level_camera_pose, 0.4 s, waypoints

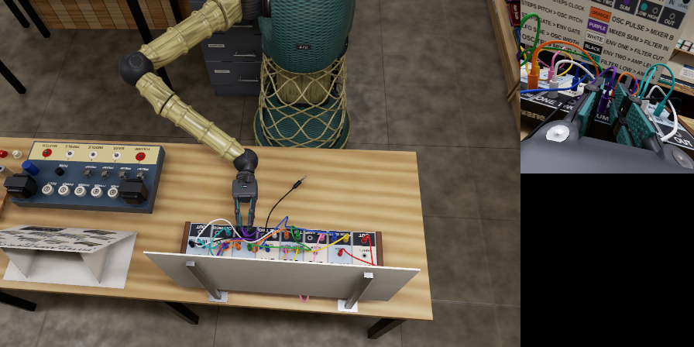R -138 1232 469, 0 -2 -100, -100 0 0, 20. Base. Camera 2160, -6 88 46, 100 7 0
R465808367500498400400500500020 B500500500

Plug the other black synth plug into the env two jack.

R465804383500498400400500500034
